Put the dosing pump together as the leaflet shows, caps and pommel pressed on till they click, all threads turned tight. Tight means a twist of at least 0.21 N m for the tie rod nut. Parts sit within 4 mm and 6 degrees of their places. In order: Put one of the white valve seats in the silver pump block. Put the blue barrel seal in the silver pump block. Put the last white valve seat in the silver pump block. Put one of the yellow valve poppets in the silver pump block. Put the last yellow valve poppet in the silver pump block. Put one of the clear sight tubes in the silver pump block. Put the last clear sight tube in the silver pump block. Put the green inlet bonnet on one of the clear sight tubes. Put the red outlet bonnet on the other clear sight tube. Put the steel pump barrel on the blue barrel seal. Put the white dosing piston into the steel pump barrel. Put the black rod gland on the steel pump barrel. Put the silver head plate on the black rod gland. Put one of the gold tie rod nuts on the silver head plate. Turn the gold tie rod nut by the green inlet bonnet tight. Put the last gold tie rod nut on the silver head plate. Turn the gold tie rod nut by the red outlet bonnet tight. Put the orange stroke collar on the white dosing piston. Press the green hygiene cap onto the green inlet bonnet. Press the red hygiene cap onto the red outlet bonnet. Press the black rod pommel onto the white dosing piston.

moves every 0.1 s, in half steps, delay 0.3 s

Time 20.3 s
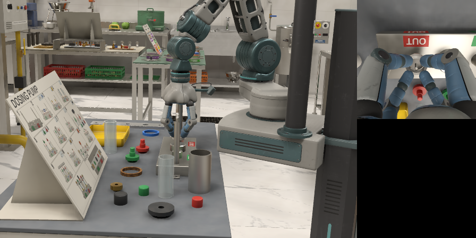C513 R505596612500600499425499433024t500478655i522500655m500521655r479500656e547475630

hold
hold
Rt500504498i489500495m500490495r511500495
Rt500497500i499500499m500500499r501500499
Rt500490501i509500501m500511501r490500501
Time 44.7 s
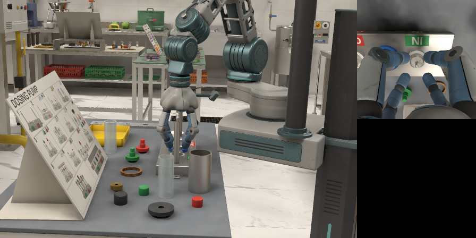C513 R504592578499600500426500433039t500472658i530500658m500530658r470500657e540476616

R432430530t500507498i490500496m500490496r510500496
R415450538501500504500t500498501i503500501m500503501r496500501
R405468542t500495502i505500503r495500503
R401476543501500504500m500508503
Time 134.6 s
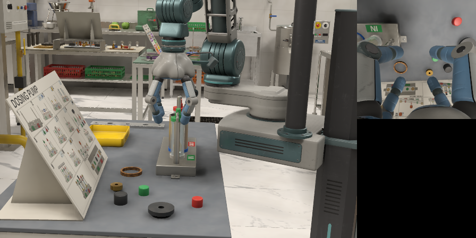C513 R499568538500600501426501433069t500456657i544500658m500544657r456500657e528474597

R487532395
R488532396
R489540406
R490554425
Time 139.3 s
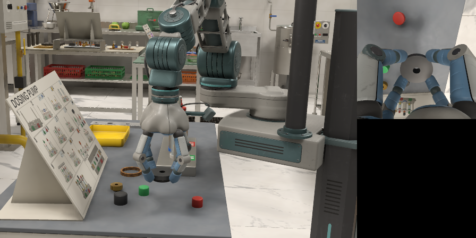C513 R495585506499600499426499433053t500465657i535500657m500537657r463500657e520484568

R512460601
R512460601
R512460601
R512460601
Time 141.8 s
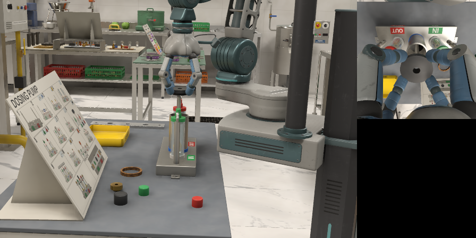C513 R505558595499600500426499433053t500465657i535500657m500537657r463500657e560473639

R500510500
R500510500
R500510500
R500510500
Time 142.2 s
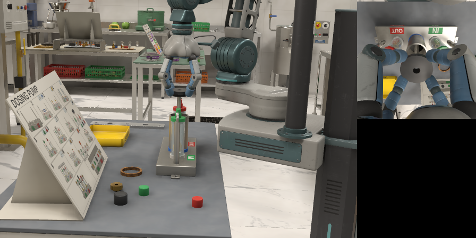C513 R505560595499600500426499433053t500465657i535500657m500537657r463500657e559472638

R500512500
R500512500
R500510500
R500510500
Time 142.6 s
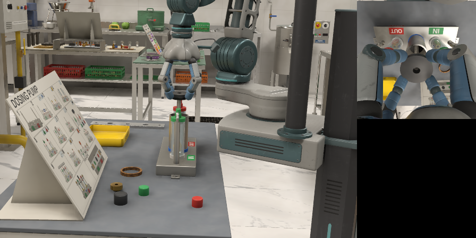C513 R505562595499600500426499433053t500465657i535500657m500537657r463500657e558472637

R500510500
R500510500
R500510500t500510497i482501494m499481493r518501494
R500510500
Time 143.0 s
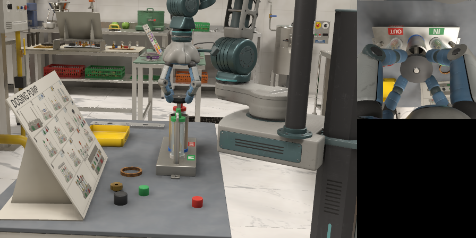C513 R505564595499600500426499433053t500465657i535500657m500537657r463500657e557472637

R500510500
R500512500
R500512500
R500510500
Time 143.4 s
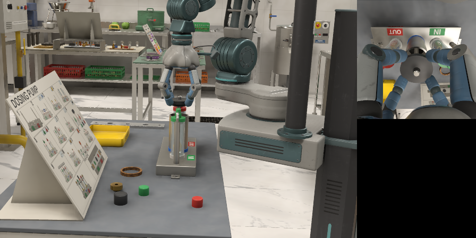C513 R505567594499600500426499433053t500465657i535500657m500537657r463500657e557472636

R500510500
R500510500
R500510500
R501510501
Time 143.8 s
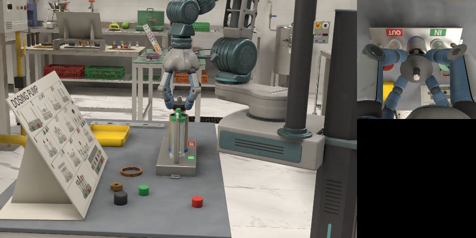C513 R505569594499600500426499433053t500465657i535500657m500537657r463500657e555472635

R500512500
R500512500
R500510500
R500510500
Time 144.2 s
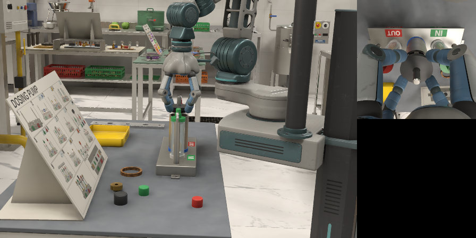C513 R505572595499600500426499433053t500465657i535500657m500537657r463500657e554471634

R500510500
R500510500
R500510500
R500508500
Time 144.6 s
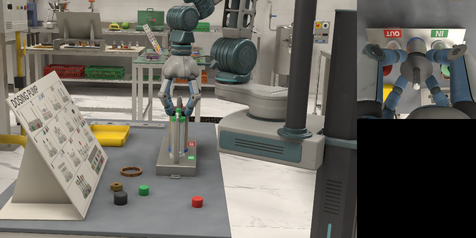C513 R505574594499600500426499433053t500465657i535500657m500537657r463500657e553471633

R500504500
hold
hold
Rt500505498i491501497m500491497r509501497
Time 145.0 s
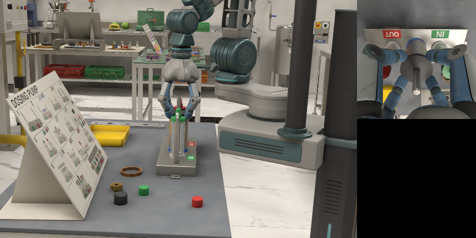C513 R505576594499600500426499433054t500465657i536500657m500538657r463500657e552471633

Rt500499500i500500499m500499500r499500500
Rt500498500i502500500m500502500r498500500
Rt500496500i504500500m500504500r496500500
Rt500496500i504500500m500504500r496500500
hold
Rt500497500i504500500m500501500
Rm500501500
R500494500
R500482500t500499500
R501466501
R501452501
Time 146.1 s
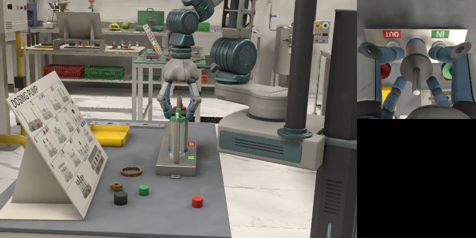C513 R505576594499600500426499433065t500458657i543500657m500542657r458500657e553471633

R498438504500498500500t500489500i510500500m500511500r489500500
R494424511500494500500
R485430531500486500500i509500500
R473454556500474500500
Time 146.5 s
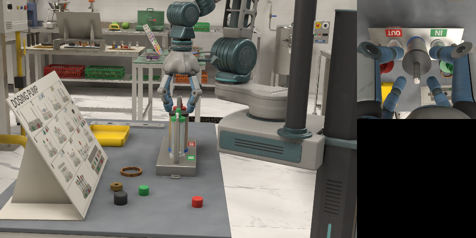C513 R505567595499600500426499433067t500457657i543500657m500543657r457500657e557472637

R465486571501466499500
R462512579501464499500
R462528579501464501500
R460532581501464501500
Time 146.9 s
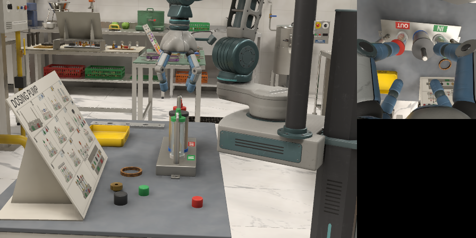C513 R501555603499600499436498423087t500447657i553500657m500553657r447500657e563472637

R460532581501464501500e469496499
R460532581501462501500e464498506
R463532581501462501500
R460530581503464503500
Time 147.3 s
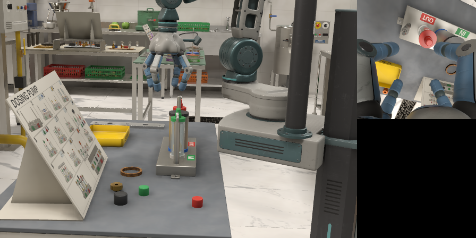C513 R493560620500600499458499409087t500447657i553500657m500553657r447500657e558471635

R459532579503464503500
R462532582501464501500
R460532581501464501500
R460532581501464501500
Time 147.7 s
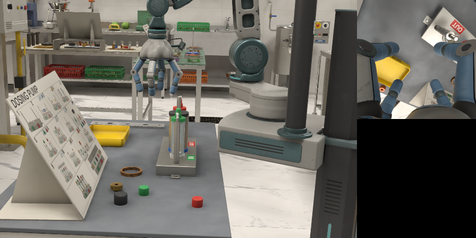C513 R484567637500600499485499401088t500447657i553500657m500553657r447500657e549472637

R462532579501462501500
R460532581503462503500
R460532581503464503500
R460532581501464501500
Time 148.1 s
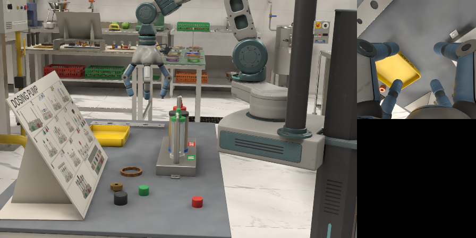C513 R476573654500600498512498401088t500447657i553500657m500553657r447500657e538476643

R462532579501464501500
R462532579501462501500
R463530578501464501500
R465530574501468501500
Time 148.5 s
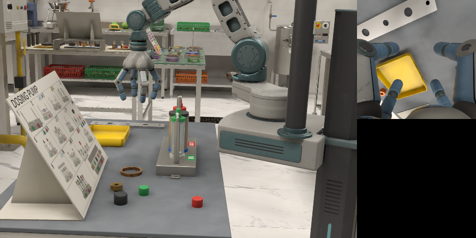C513 R468580670500600499539499408088t500447657i553500657m500553657r447500657e527483651

R470534558503474503500
R480544538504482502500
R489544521503490500500
R494538508
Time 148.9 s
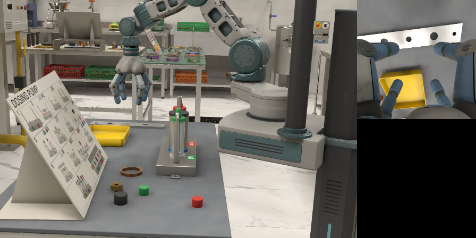C513 R460586686500600498560499420088t500447657i553500657m500553657r447500657e518492659

R499524501
hold
R501502499
hold
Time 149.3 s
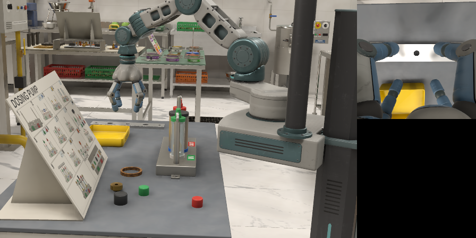C513 R458594690500600499565499424088t500447657i553500657m500553657r447500657e515496661

hold
hold
R500510500
R500520500
R501534501
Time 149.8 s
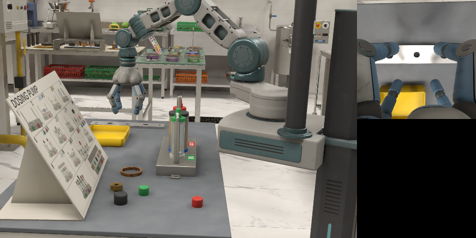C513 R458595690500600500565500424088t500447657i553500657m500553657r447500657e515496661

R501540501
R501542501
R501540501
R501532501
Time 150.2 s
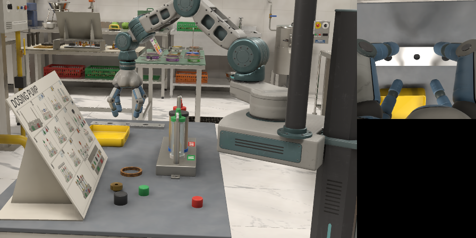C513 R459600690500600500565500424088t500447657i553500657m500553657r447500657e513499662

R500520500
R500510500
hold
hold
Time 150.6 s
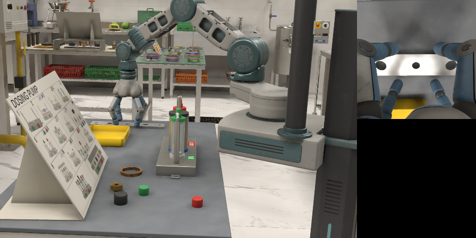C513 R459608691500600500565500424088t500447657i553500657m500553657r447500657e511502663

Rt500505500i495500500m500495500r505500500
hold
Ri495500500
Rt500504500i495500500m500495500r505500500
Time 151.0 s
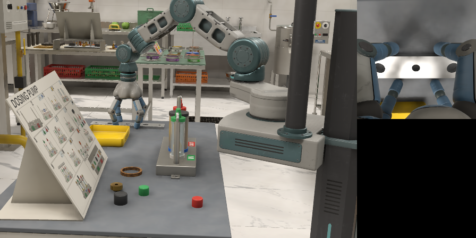C513 R459609691500600500565500424086t500447657i553500657m500553657r447500657e511502663

Rt500504500i495500500m500495500r505500500
Rt500504500i495500500
Rt500504500i495500500m500496500r504500500
Rt500504500i492500499m500493499r507500499
Rt500515496i475500492m500476493r525500493
Rt500525491i461500483m500461484r539500484
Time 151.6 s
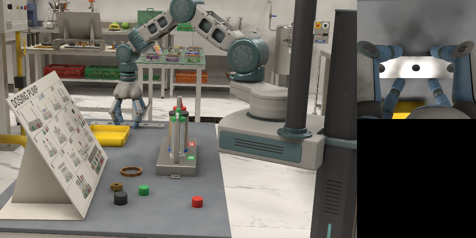C513 R459609691500600500565500424071t500455657i545500658m500545657r455500657e511502663

Rt500527489i457500479m500458480r543500480
Rt500524491i462500482m500463482r537500482
R501508499500500500500t500525490i461500481m500462481r538500481
Rm500461481r539500481
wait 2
